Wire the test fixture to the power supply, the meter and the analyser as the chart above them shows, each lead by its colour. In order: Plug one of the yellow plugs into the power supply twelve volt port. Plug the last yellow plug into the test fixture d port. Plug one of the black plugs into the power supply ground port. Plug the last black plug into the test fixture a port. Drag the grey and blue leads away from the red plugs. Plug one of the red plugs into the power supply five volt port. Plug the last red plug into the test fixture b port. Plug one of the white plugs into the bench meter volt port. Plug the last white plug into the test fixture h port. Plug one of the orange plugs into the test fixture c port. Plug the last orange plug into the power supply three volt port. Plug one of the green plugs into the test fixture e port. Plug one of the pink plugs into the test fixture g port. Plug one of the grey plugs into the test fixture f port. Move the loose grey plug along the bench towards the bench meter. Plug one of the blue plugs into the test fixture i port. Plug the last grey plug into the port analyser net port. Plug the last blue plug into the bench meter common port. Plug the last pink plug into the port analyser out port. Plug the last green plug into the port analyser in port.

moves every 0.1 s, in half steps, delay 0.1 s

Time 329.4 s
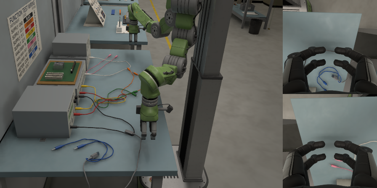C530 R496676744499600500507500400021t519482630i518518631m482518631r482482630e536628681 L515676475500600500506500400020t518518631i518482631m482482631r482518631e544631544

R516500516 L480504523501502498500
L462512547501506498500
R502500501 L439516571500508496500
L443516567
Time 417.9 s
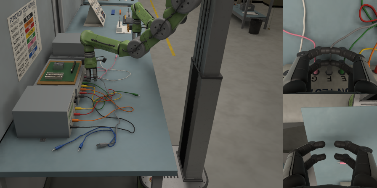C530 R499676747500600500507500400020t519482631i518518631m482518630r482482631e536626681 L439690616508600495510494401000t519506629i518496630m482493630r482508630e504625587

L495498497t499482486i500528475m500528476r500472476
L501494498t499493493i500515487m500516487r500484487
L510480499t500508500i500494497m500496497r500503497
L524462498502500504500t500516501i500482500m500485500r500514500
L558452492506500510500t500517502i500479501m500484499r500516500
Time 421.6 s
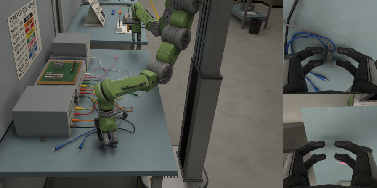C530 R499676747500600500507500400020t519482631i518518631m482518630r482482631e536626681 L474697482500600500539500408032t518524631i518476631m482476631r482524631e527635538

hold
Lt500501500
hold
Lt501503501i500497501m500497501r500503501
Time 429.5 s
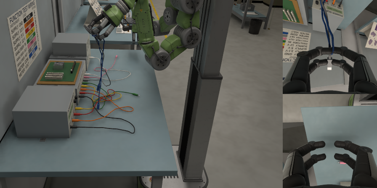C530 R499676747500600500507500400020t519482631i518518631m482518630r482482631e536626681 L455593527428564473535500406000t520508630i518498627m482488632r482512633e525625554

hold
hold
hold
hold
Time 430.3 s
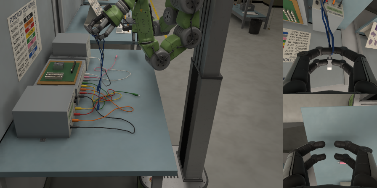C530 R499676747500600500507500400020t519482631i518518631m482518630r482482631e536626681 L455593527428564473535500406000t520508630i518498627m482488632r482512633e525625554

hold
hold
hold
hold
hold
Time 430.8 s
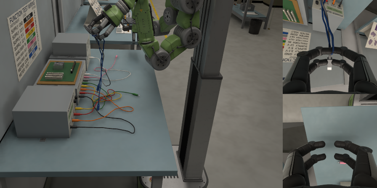C530 R499676747500600500507500400020t519482631i518518631m482518630r482482631e536626681 L455593527428564473535500406000t520508630i518498627m482488632r482512633e525625554

hold
hold
hold
hold
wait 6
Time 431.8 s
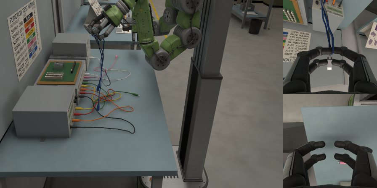C530 R499676747500600500507500400020t519482631i518518631m482518630r482482631e536626681 L455593527428564473535500406000t520508630i518498627m482488632r482512633e525625554

hold
hold
hold
hold
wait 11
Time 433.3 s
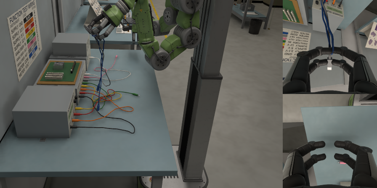C530 R499676747500600500507500400020t519482631i518518631m482518630r482482631e536626681 L455593527428564473535500406000t520508630i518498627m482488632r482512633e526625554

hold
hold
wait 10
B499498500
B496489500
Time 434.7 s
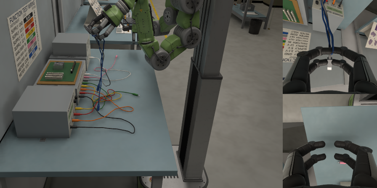C530 R498676747500600500507500400020t519482631i518518631m482518630r482482631e536626681 L455593527428564473535500406000t520508630i518498627m482488632r482512633e525625554

B491476500
B486463500
L508490518499500502500 B482454500
B479448500
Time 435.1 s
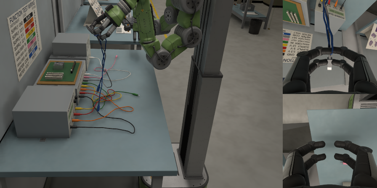C530 R501676754500600501507501400020t519482631i518518631m482518630r482482631e539626690 L457594533428564473535500406000t520508630i518498627m482488632r482512633e528625563

B479447500
B481452500
L499504490 B485462500
B490475500
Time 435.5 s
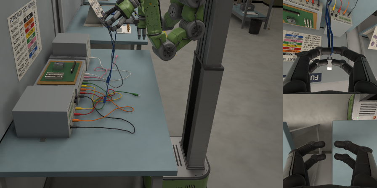C530 R510677781500600499507500400020t519482631i518518631m482518630r482482631e548626715 L467592562427563473535500406000t520508630i518498627m482488632r482512633e537625588

B496489500
hold
hold
hold
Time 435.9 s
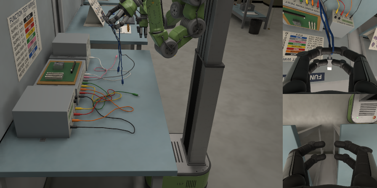C530 R511676785500600500507500400020t519482631i518518631m482518630r482482631e549626718 L468593565428563473535500406000t520508630i518498627m482488632r482512633e538625590

hold
hold
hold
hold
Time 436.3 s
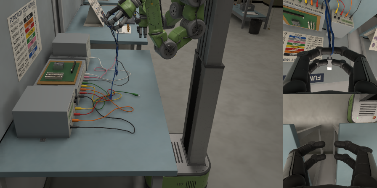C530 R511676784500600500507500400020t519482631i518518631m482518630r482482631e549626718 L467593564428564473535500406000t520508630i518498627m482488632r482512633e538625591

hold
hold
hold
hold
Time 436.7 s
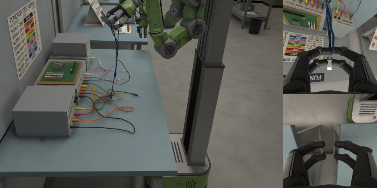C530 R511676784500600500507500400020t519482631i518518631m482518630r482482631e548626718 L467593564428564473535500406000t520508630i518498627m482488632r482512633e538625591

L507496520500506500500
L510492543500514500500
L512490560501520498500
L512492564502524497500
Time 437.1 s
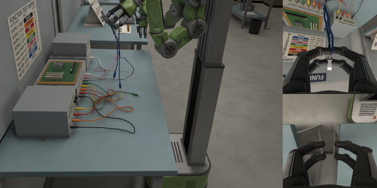C530 R511676784500600500507500400020t519482631i518518631m482518630r482482631e549626718 L468592570426564478529500404000t520508630i518498627m482488632r482512633e540624593

L512494567502526497500
L511494569501524498500
L513498570502524497500
L513504570500526496500
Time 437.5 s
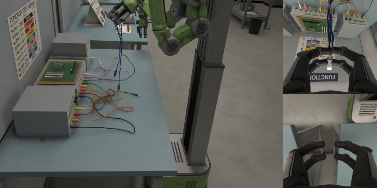C530 R511676784500600500507500400020t519482631i518518631m482518630r482482631e549626718 L470591585425565491512500401000t520508630i518498627m482488632r482512633e543622597

L516510569501524494500
L517514567501524494500
L516522565501524491500
L513532563501524491500
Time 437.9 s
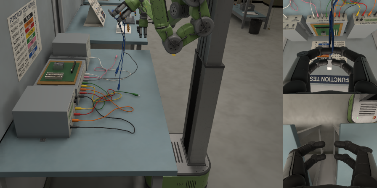C530 R511676784500600500507500400020t519482631i518518631m482518630r482482631e549626718 L473594600427569503495500400000t520508630i518498627m482488632r482512633e548622600

L511542562500522488500
L507550560498524487500
L506556559497524485500
L505562556498524483500
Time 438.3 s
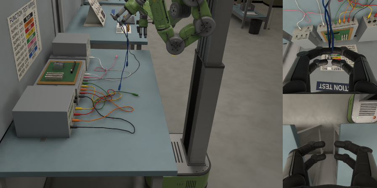C530 R511676784500600500507500400020t519482631i518518631m482518630r482482631e549626718 L475603613435575514478499402000t520508630i518498627m482488632r482512633e551625602

L503566555497524482500
L501566554494524483500
L501568554494522483500
L503568555494522483500
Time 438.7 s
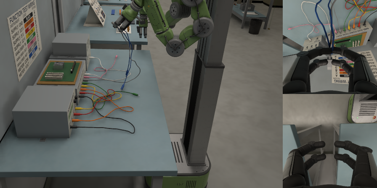C530 R511676784500600500507500400020t519482631i518518631m482518630r482482631e549626718 L475617625448583520463499407000t520508630i518498627m482488632r482512633e552628604

L502568557492524482500
L504570558492524482500
L503570559489522482500
L505570560489522482500
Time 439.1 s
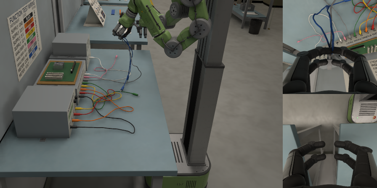C530 R511676784500600500507500400020t519482631i518518631m482518630r482482631e549626718 L476630636461589523450500414000t520508630i518498627m482488632r482512633e551630606

L505570560489522482500
L506572561488522484500
L505572560487522483500
L505572560487522483500
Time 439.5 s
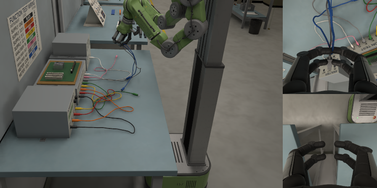C530 R511676784500600500507500400020t519482631i518518631m482518630r482482631e549626718 L476646649477595519437500423000t520508630i518498627m482488632r482512633e547632610

L506570559487522486500
L506570559490522490500
L505568556491522492500
L506570554491522492500
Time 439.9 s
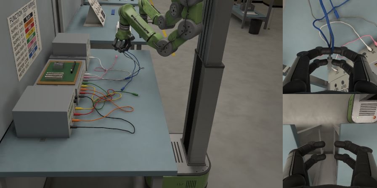C530 R511677784500600500507500400020t519482631i518518631m482518630r482482631e549626718 L477663664491599511424500435000t520508630i518498627m482488632r482512633e541633618

L506570554491522492500
L506568554492520493500
L505564551493520496500
L504562546495520497500
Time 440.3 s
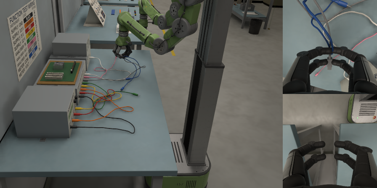C530 R511676784500600500507500400020t519482631i518518631m482518630r482482631e549626718 L478678675498600504415501448000t520508630i518498627m482488632r482512633e537632625

L504560541497518498500
L503554539497516498500
L501546531497514501500
L500536523501512503500
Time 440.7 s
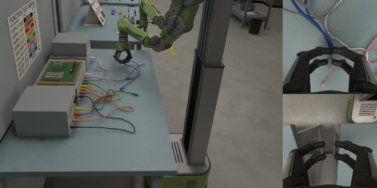C530 R511676784500600500507500400020t519482631i518518631m482518630r482482631e549626718 L479689683501600500409501458000t520508630i518498627m482488632r482512633e535631630

L500522512
hold
hold
hold
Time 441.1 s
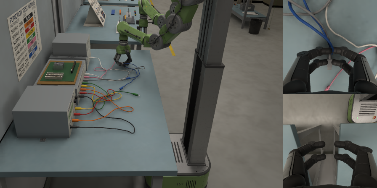C530 R511677784500600500507500400020t519482631i518518631m482518630r482482631e549626718 L479695687500600500407500463000t520508630i518498627m482488632r482512633e534631632

hold
hold
hold
hold
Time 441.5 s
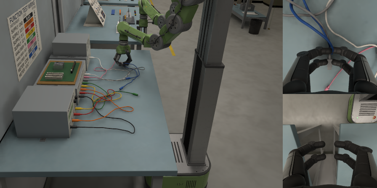C530 R511677784500600500507500400020t519482631i518518631m482518630r482482631e549626718 L479695687500600500407500463000t520508630i518498627m482488632r482512633e534631632

L504498498
hold
hold
hold
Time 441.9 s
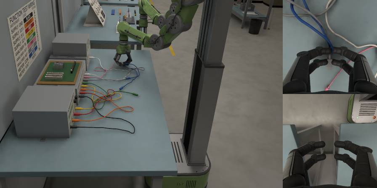C530 R511676784500600500507500400020t519482631i518518631m482518630r482482631e549626718 L479695687500600500407500463000t520508630i518498627m482488632r482512633e534631632

hold
hold
hold
hold
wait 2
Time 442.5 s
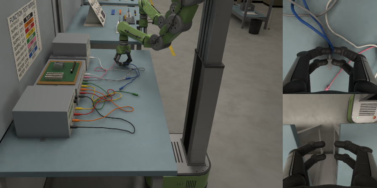C530 R511676784500600500507500400020t519482631i518518631m482518630r482482631e549626718 L479695687500600500407500463000t520508630i518498627m482488632r482512633e534631632

hold
L503506502500506500500
L504514505500510500500
L506518506500510500500
L507516504500510500500
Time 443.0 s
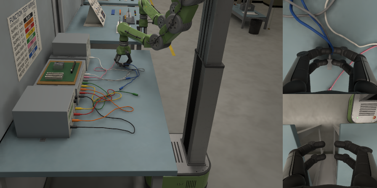C530 R511676784500600500507500400020t519482631i518518631m482518630r482482631e549626718 L479697687500600500406500467000t520508630i518498627m482488632r482512633e534631632

L506510501
hold
hold
Lt499482485i500524480m500535470r500465470
Lt499488490i500515488m500526480r500473479
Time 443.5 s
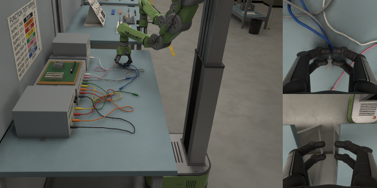C530 R511676784500600500507500400020t519482631i518518631m482518630r482482631e549626718 L479697688500600501404500471000t520508629i518498627m482488632r482512633e534630633

Lt499503499i500494499m500505493r500494493
Lt499515502i500479503m500489498r500511498
Lt499519503i500475504m500486499r500513498
Lt500514503i500474505m500484501r500515500
Li500478505m500492501r500508501
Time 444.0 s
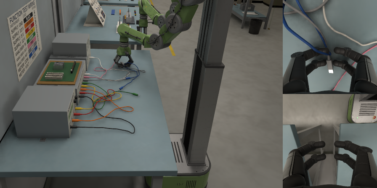C530 R511677784500600500507500400020t519482631i518518631m482518630r482482631e549626718 L479698688500600500404500471024t518523631i518484627m482479630r482521630e534630633

Lt500500499i500482505m500498501r500502501
Li500486505m500501500
Li500489505m500502500
Li500491505r500499500
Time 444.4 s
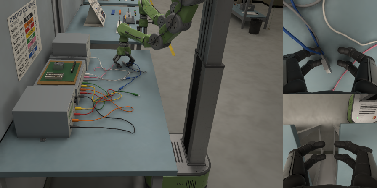C530 R511676784500600500507500400020t519482631i518518631m482518630r482482631e549626718 L479698688500600500404500471038t519525631i518471628m482474631r482526631e533630633

hold
L506504497i500493506
Li500494506
L506504497i500495506
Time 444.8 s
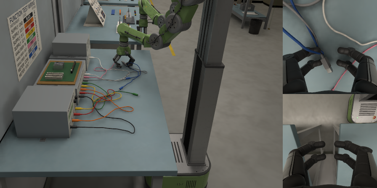C530 R511676784500600500507500400020t519482631i518518631m482518630r482482631e549626718 L480697688500600500404500471038t518525631i518471630m482475631r482525631e533630633

Li500496505
Li500496505
hold
Li500496504
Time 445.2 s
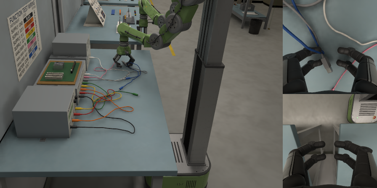C530 R511676784500600500507500400020t519482631i518518631m482518630r482482631e549626718 L480697688500600500404500471037t519525631i518472631m482475631r482525631e533630633

Lt500501500i500495504m500499500r500501500
L502506497t500507500i500489503m500493500r500507500
L500502496t500510505i500481509m500488507r500512507
L500498496t500513512i500471516m500484515r500516515
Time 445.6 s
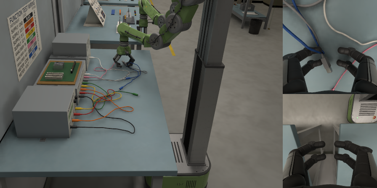C530 R511676784500600500507500400020t519482631i518518631m482518630r482482631e549626718 L480697688500600500404500471042t519529631i518471632m482471631r482529631e533630633

L503496495t500518515i500468515m500484514r500516514
L506500494t500514510i500470511m500486509r500514509
L508506493i500474504m500492503r500508503
L507508492i500479501
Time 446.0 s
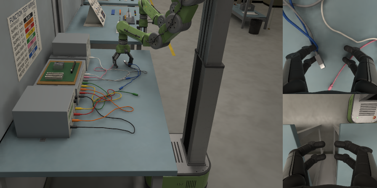C530 R511676784500600500507500400020t519482631i518518631m482518630r482482631e549626718 L478694688501600501404501471080t519548646i518452648m482451646r482549646e532629633

L504506493i500486498
L503502495t500502500i500491498
L503498495i500496498m500501500
L502496497i500500499
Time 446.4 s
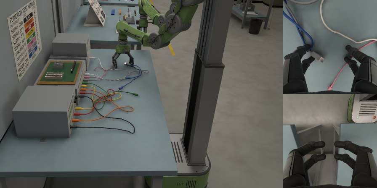C530 R511677784500600500507500400020t519482631i518518631m482518630r482482631e549626718 L478694688501600500404501471095t519550647i518439648m482449647r482550647e533630633

L499494497i500502499
L499494497i500504499
L499494497i500506500m500501500
L499494497i500507500
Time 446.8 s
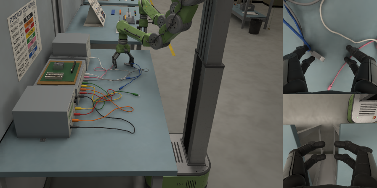C530 R511676784500600500507500400020t519482631i518518631m482518630r482482631e549626718 L478693687500600500404500471093t519551647i518442647m482449647r482550647e533630633

L501492498i500506500
Li500505500
L501494498
L501492498
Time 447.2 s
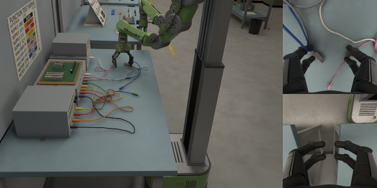C530 R511676784500600500507500400020t519482631i518518631m482518630r482482631e549626718 L478692687500600500404500471087t519551647i518448647m482449647r482550647e533630633

L503490499
L507488500
L509482501
L512480500
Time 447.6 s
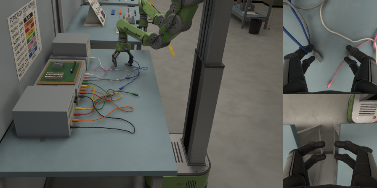C530 R511676784500600500507500400020t519482631i518518631m482518630r482482631e549626718 L478690688500600500404500470085t519551647i518450647m482449647r482550647e533629633

L512480500
L509484501
hold
hold
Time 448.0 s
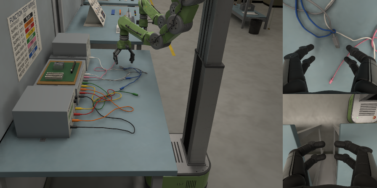C530 R511676784500600500507500400020t519482631i518518631m482518630r482482631e549626718 L480687688500600500404500470085t519551647i518450647m482449647r482550647e534629633

hold
hold
hold
hold
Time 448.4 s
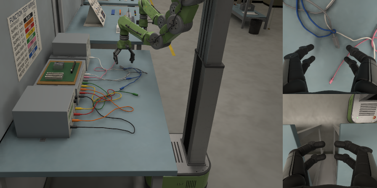C530 R511677784500600500507500400020t519482631i518518631m482518630r482482631e549626718 L480687688500600500404500470085t519551647i518450647m482449647r482550647e534629633

hold
R490500481t500496500i500503500m500503500r500497500 L504490477t500498500i500503500m500503500r500497500
R476502461499502502500 L507480451t500492498i500509496m500509497r500491497
R457504434497504501500t500497500r500497500 L509474415500498500500t500489494i500512492m500512492r500488492
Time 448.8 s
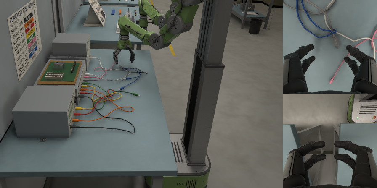C530 R509677782500600500507500400023t519480631i518519631m482520630r482481631e549627716 L480685685500600500404500470083t519550647i518451647m482451647r482549647e536631630

R441504413497506501500 L509472388t500490493i500513488m500513488r500487488
R433504399497506501500 L512480371500496500500t500493492i500512488m500512487r500488487
R431502396496506502500 L513490365500496500500t500492490i500511491m500511491r500489491
R429502395496504502500 L512498362498496499500t500490491i500510495m500510495r500490495
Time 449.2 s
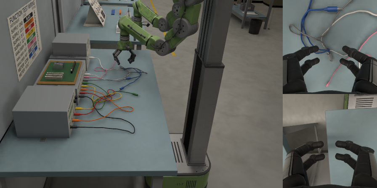C530 R497678764500600498503498400027t519478631i518521631m482521630r482479631e549629709 L482681662500600501405500468053t519537638i518468633m482468633r482532633e544636615

R430502397496506502500 L511500364498496499500i500509499m500509499r500491499
R432502394496510502500 L513502365498496499500t500495498i500505500m500505500r500495500
R437502388495516504500 L513502365t500496499i500505500m500505500r500495500
R450500382495526504500 L511500364498496499500t500494500i500505500m500505500r500495500
